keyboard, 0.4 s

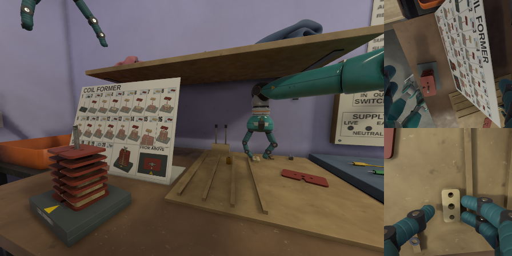R 254 148 482, -2 100 -1, -93 -2 36, 33, tips 0 -26 146, 12 25 146, -12 24 147. L -319 -217 361, 4 99 14, 59 -14 79, 126, tips 0 75 145, 12 -74 147, -12 -74 147. Base. Head -3 6. Camera 183, 0 10 100, 100 0 0

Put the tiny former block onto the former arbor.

R> d1 f5 x1
